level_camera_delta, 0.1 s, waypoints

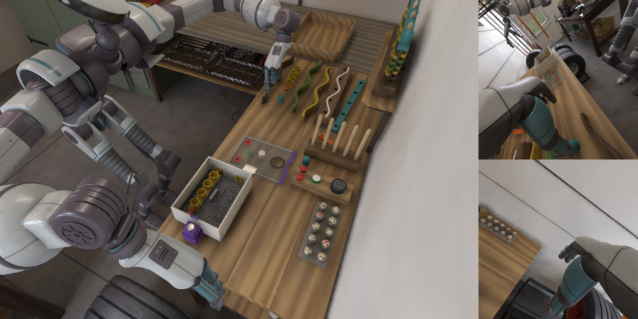R -116 597 171, -1 100 0, 90 1 -44, 119, tips 21 -14 152, 30 130 154, 6 130 155. L 141 757 1048, 10 99 -5, 43 0 90, 71, tips 22 4 153, 22 -119 155, 9 -54 93. Base. Camera 880, -1 78 63, 100 2 0

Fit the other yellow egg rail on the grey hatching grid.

R500500500500500499500t500500500m500500500 L541508570502501503500t500500500i500500500m500500500 B500500500
